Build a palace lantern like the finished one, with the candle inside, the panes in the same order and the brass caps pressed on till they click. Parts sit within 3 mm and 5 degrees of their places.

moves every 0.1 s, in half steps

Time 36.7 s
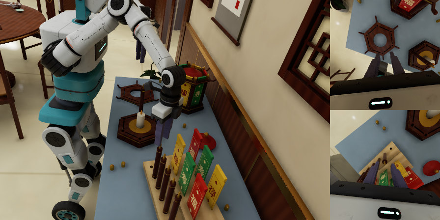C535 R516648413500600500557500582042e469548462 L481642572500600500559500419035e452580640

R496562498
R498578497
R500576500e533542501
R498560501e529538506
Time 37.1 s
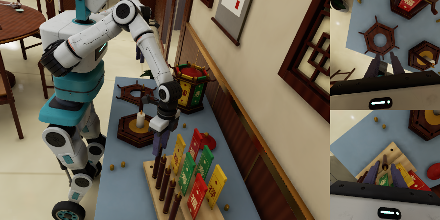C535 R515663413500600501557500582042e474554460 L481642572500600500559500419035e452580640

R500540500500500500500
R500518500
hold
hold
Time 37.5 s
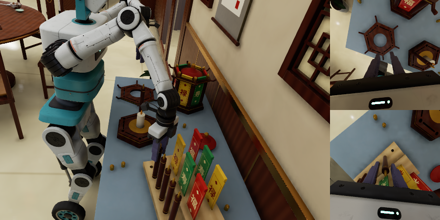C535 R515669413500600501557500582042e477557460 L481642572500600500559500420035e452580640

hold
R500500500
R500500500500500500460
R500500500500500500460
R500500500500500500460
hold
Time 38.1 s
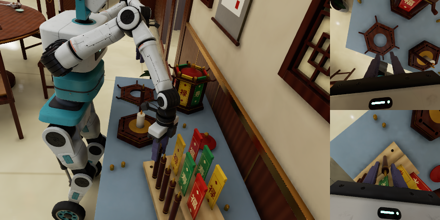C535 R515669413500600501557500583032e477557460 L481642572500600500559500420035e452580640

hold
R500500500500500500479
hold
hold
R500484500
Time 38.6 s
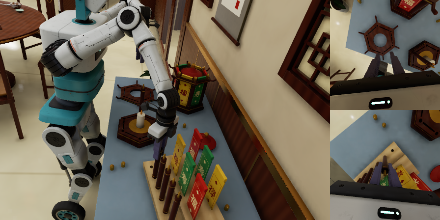C535 R515669413500600501556500583021e477557460 L481642572500600500559500419035e452580640

R500456500
R500438500
R499442498
R499460498
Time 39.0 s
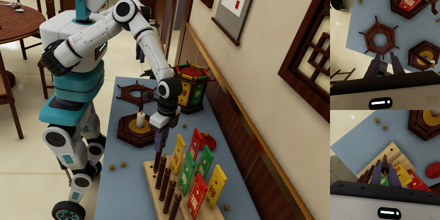C535 R515657413500600500556499583021e473553462 L481642572500600500559500420035e452580640

R500482500
hold
hold
R483486482501498506500
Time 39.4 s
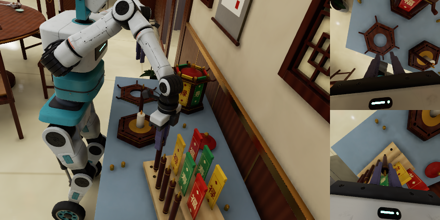C535 R515655413499600501556500583021e472552463 L481642572500600500559500419035e452580640

R461470463501494513500
R440466447503492521500
R426470435505492527500e511510461
R417476431505492532500e519522461
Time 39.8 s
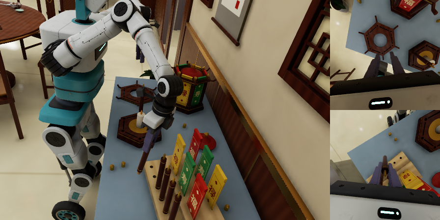C535 R501648400482598503551507586021e473552456 L481642572500600500559500420035e452580640

R412476434504492535500
R409474438503494536500
R407472442503496536500
R405470447505498536500
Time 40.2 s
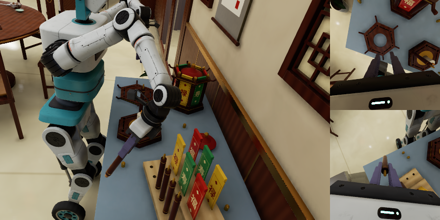C535 R481642386457590505544517588021e476557447 L481642572500600500559500419035e452580640

R406464452505500536500
R406460456505502539500
R406456463504502542500e507522465
R410452470504502542500
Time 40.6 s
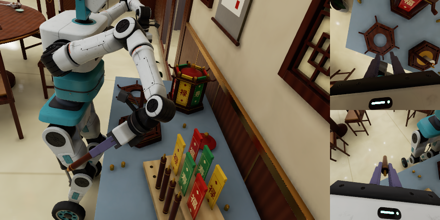C535 R460633377432573509539526588021e478561439 L481642572500600500559500420035e452580640

R411446476504504542500
R415440483505506544500
R421436489505508548500
R428432496504506549500
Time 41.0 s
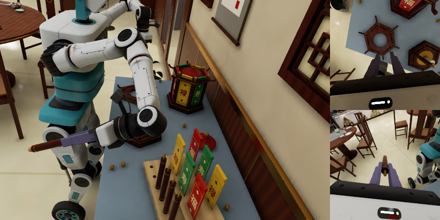C535 R442620374412546515533535588021e480567434 L481642572500600500559500420035e452580640

R438428505504506549500e511530496
R450424514502506550500e513530502
R463420520503506552500e516534511
R481420530503504552500e520536521
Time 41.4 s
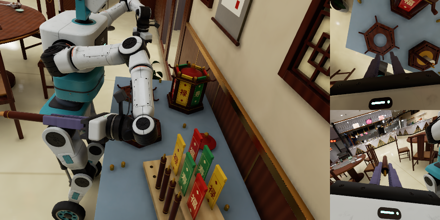C535 R432603377402510519522544587021e483574434 L481642572500600500559500419035e452580640

R495422538502504550500e519536528
R510426543502506550500e521544534
R523432549502506550500e524562544
R536438556501508548500e524582551
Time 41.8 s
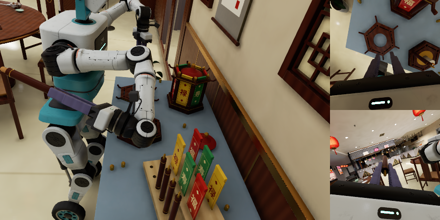C535 R435587387406473523508549587021e488584442 L481642572500600500559500419035e452580640

R544446562500512547500e518590545
R553454569496518544500e510594540
R558464570494520541500e500620535
R565476573489522537500e485652525
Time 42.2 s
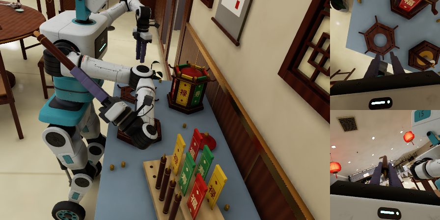C535 R447578403423447536503554584021e490606452 L481642572500600500559500419035e452580640

R567486577486522534500e465666512
R567500581482524532500e444666492
R566510584477524528500e429650470
R563520586472524524500e416630450
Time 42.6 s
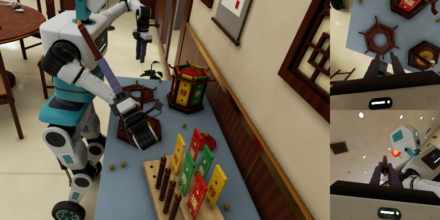C535 R461578421443441556504567574021e479640451 L481642572500600500559500419035e452580640

R559528586467522520500e413604436
R551538586462520514500e413578421
R546546584458520509500e422554416
R538550582455516503500e431532413
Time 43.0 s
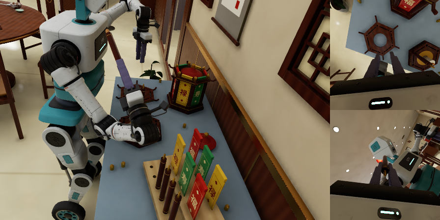C535 R472588440457456579506586551021e461658436 L481642572500600500559500420035e452580640

R529550576456512501500e446512421
R516532546472508500500e468502451
R504510514490504499500
hold
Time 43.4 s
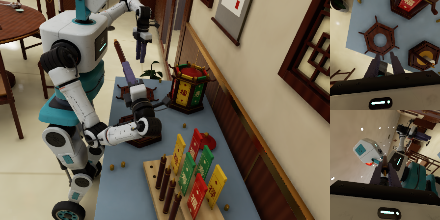C535 R474594449460470586508593536021e454660425 L481642572500600500559500420035e452580640

hold
hold
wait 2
R501496497
hold
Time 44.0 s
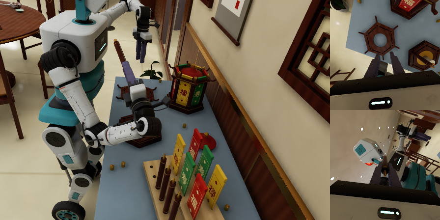C535 R474593448460470587509593536021e454660425 L481642572500600500559500419035e452580640

hold
hold
R503524533478502494500e487494470
R506548564456504489500e481482444
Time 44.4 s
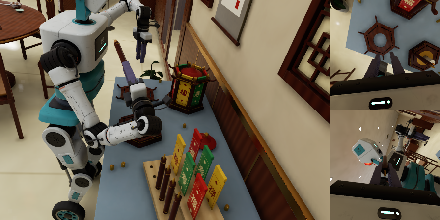C535 R475595451460476588510595530021e453659422 L481642572500600500559500419035e452580640

R502560569449502484500e483472436
R498562562448500482500e491466442
R493562555447498481500e499460447
R492562549447498478500e498452443
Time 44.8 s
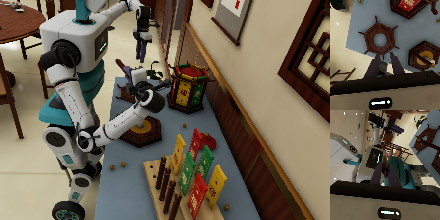C535 R474608465459518589523597492021e452652410 L481642572500600500559500420035e452580640

R491562547450496479500e501444443
R491560547453494479500e509440453
R492556549453494479500e519440465
R494554552455494480500e534438482
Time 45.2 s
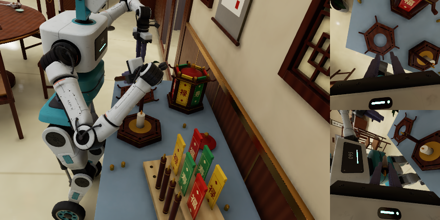C535 R472621475461555574539582459021e454639400 L481642572500600500559500419035e452580640

R495550559457492483500e547436497
R495548561460492484500e558436514
R496546563459494482500e566434528
R496546563460494480500e570430542
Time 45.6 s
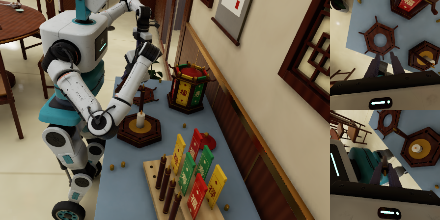C535 R470632488466580549552560439021e467625403 L481642572500600500559500419035e452580640

R495548559459496478500e569426552
R495550554460498475500e565422561
R499556545459498471500e559420572
R502560534463498469500e548424576
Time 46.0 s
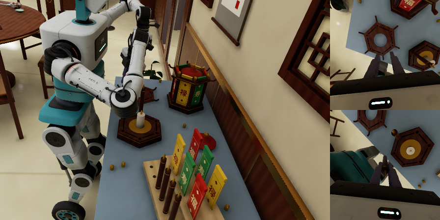C535 R470644499481596520562527427021e481609417 L481642572500600500559500419035e452581640

R503560521469500472500e534450568
R505558513478500478500e522476557
R505548504486500485500e512498532
R504534500492500491500
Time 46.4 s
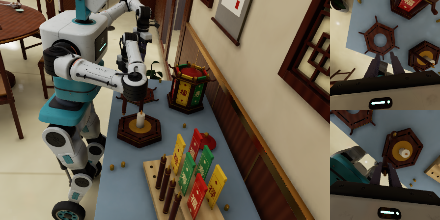C535 R471657502498600501565502424021e486602429 L481642572500600500559500419035e452580640

R502518499
hold
hold
hold
R500500500
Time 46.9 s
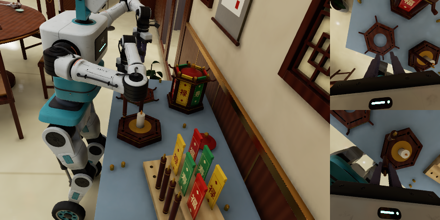C535 R471659502500600500565500424021e486603429 L481642572500600500559500419035e452581640

R499502498
R499506498
R500510500
R500512500
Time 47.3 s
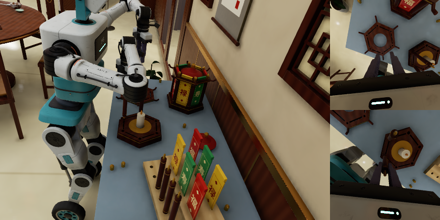C535 R471661502500600500565500424021e486604429 L481642572500600500559500420035e452581640

R500510500
R500510500
R500512500
R500512500
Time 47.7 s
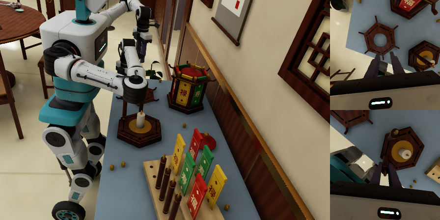C535 R471663502500600500565500424021e486605429 L481642572500600500559500420035e452581640

R500510500
R500510500
R500510500
R500508500
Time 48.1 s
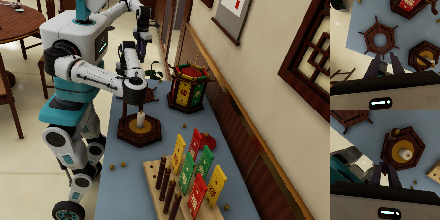C535 R471665502500600500565500424021e486607429 L481642572500600500559500420035e452581640

R500504500
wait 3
R500500500
R500502500
hold
hold
R500502500500500500521
hold
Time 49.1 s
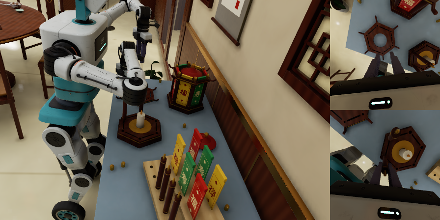C535 R471666502500600500565500424023e486607429 L481642572500600500559500419035e452580640

hold
hold
hold
hold
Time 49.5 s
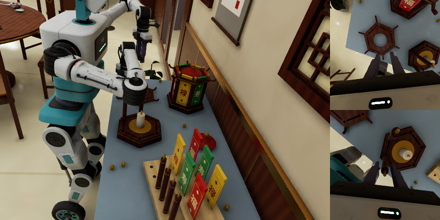C535 R471666502500600500565500424042e486607429 L481642572500600500559500419035e452581640

R500478500
R500444500
R502414499e501424502 Le502500499
R500398500e498412501
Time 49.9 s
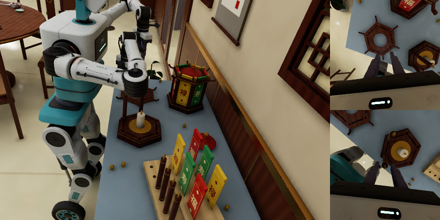C535 R471655502500600500565500424042e486599429 L481642572500600500559500420035e452581640

R504406488500502500500e488420488
R512430469500506500500e477432465
R525460445500514500500e469464440
R536488420499522503500e462502420
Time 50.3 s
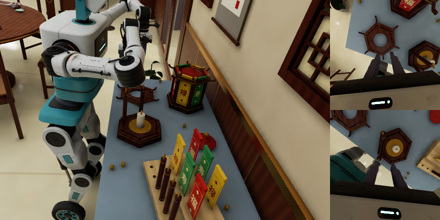C535 R475639493500600500559500419042e482585422 L481642572500600500559500419035e452581640

R543504404499528503500e453520409
R545508401500532500500e444520410
R546506402499536498500
R545506403497538499500
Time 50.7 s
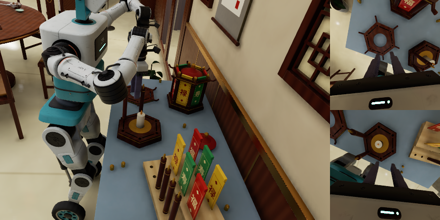C535 R485640472500600501536501407042e470589402 L481642572500600500559500419035e452581640

R546506405497540499500
R544506406500542500500
R544506406500542500500
R542506407497542499500
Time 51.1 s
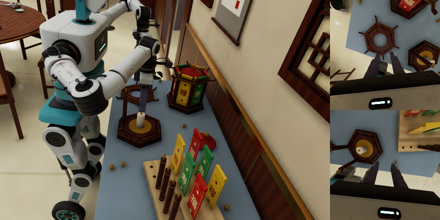C535 R495642451499600501506501400042e458593390 L481642572500600500559500419035e452581641

R545504408497542499500
R545504408499542498500e460502475
R544506406499540498500
R544506406497540499500
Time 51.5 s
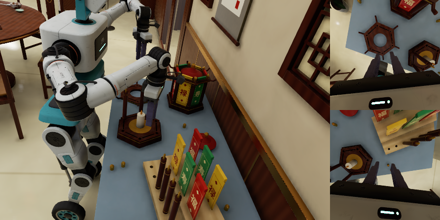C535 R503643433500600501478501402042e449595384 L481642572500600500559500420035e452581640

R545506403498538501500
R546506402499536498500
R545506403499532498500
R543506409499526498500
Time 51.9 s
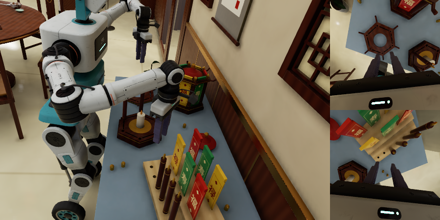C535 R515644409500600501450501413042e447596383 L481642572500600500559500419035e452581640

R536512425497518499500
R524524451497512499500
R513524476
R507512491
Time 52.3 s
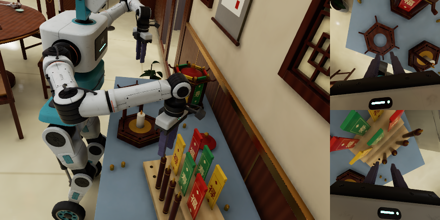C535 R519648400500600500443500418042e448597384 L481642572500600500559500419035e452581640

hold
hold
hold
hold
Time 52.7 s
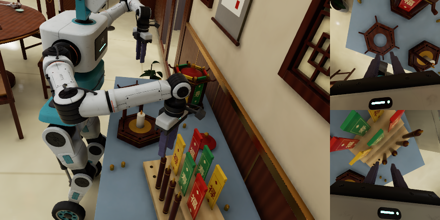C535 R519648400500600500444500417042e448597384 L481642572500600500559500420035e452581640

R499530503
R500562504500502500500
R499578503e492518495
R500576500e492512495
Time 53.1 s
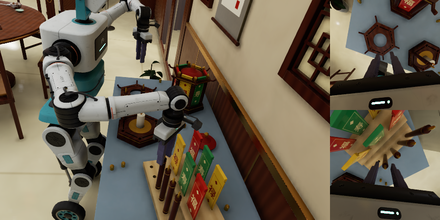C535 R519661401500600500443500418042e447600383 L481642572500600500559500419035e452580640

R500560500e495516499
R500540500e497516499
R500520500e496502498
Re497498499
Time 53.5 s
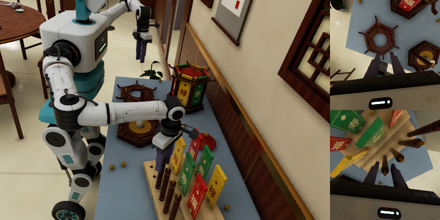C535 R519669400500600500443500418042e446602383 L481642572500600500559500420035e452581640

hold
hold
R500500500500500500460
R501500502500500500460
R501500502500500500460
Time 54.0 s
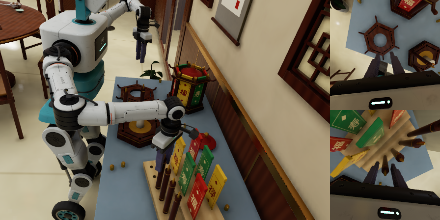C535 R519669401500600500443500418042e446602383 L481642572500600500559500419035e452581640

R500500500
R500500500500500500462
R500500500
R500494500
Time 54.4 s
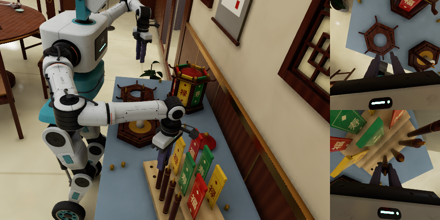C535 R519669401500600500443500418021e446602383 L481642572500600500559500419035e452581640

R500470500
R501444502
R499436514
R497444534
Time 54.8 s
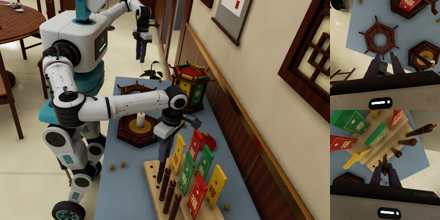C535 R519658403500600500443500418021e447600383 L481642572500600500559500420035e452581640

R498464567
R495484594
R496496610500498500500
R495498617
